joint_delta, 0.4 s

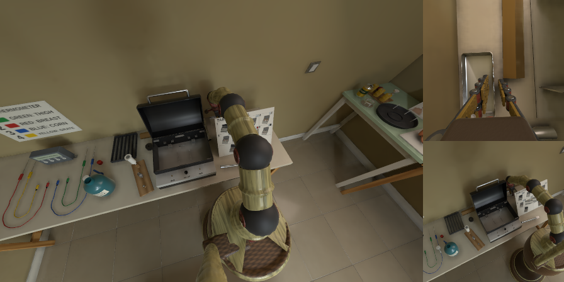R joints 6 46 39 45 -18 51 99, 758 -145 31, -2 -24 -97, -100 6 1, 24. Torso joints 335. Base. Camera 48 169 953, 50 -17 -85, -31 -95 0

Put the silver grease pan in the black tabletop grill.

R501502498499506500495476 B500500500
